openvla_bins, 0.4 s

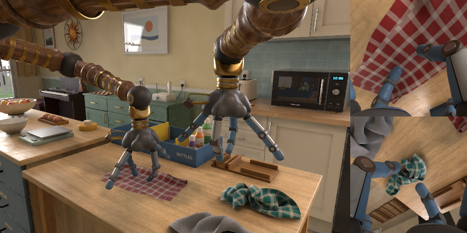R 140 99 718, 0 97 22, 53 -19 83, 47, tips 0 -33 179, 143 0 161, 0 33 179, -145 0 158. L -120 211 921, 0 97 23, -80 -14 59, 47, tips 0 33 179, 146 0 157, 0 -33 179, -146 0 157. Base. Camera 437, 0 -97 -23

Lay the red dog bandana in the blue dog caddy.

128 128 128 128 128 128 61 128 128 128 128 128 128 128 128 128 128 128 128 128 133 129 128 128 128 61 128 128 128 128 128 128 128 128 128 128 128 128 128 128 128
